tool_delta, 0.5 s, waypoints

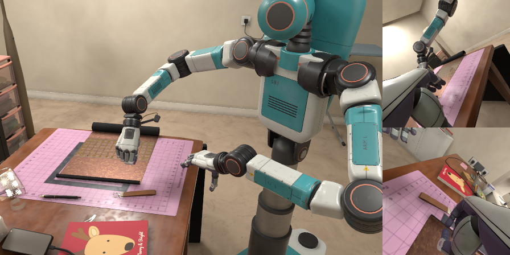R -185 668 1010, 0 100 -1, -10 -1 -99, 0, tips 17 37 104, 20 55 103, 7 36 87, -9 31 78, -18 32 70. L 57 624 894, -23 94 25, 63 34 -70, 93, tips 15 9 122, 21 -103 119, 4 -105 123, -13 -106 119, -28 -102 98. Camera 1478, 2 45 89, 100 -4 0

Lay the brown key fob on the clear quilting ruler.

R516538504500500488507t499491500i498513502m500500500r500500500l500500501 L500500500t500500500
